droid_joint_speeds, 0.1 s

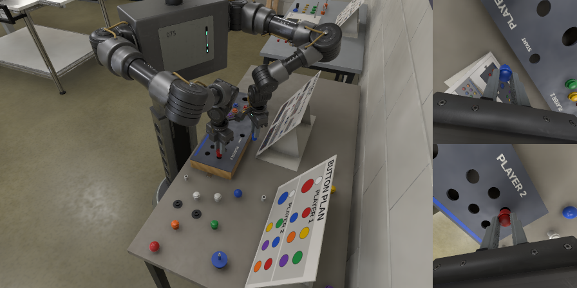R joints 87 -8 -116 113 -67 -13 109, 327 4 103, 0 0 -100, 98 18 0, 20. L joints 91 20 -124 132 -64 -21 92, 342 180 116, 0 0 -100, -97 25 0, 20. Torso joints 881. Base. Camera 975 -429 907, -60 38 -70, 55 83 -1

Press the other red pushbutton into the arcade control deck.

[-0.11, 0.00, -0.07, -0.10, 0.04, -0.08, -0.10, 1.00, 0.00, 0.00, 0.00, 0.00, 0.00, 0.00, 0.00, 1.00, 0.000, 0.000, 0.000, 0.00]
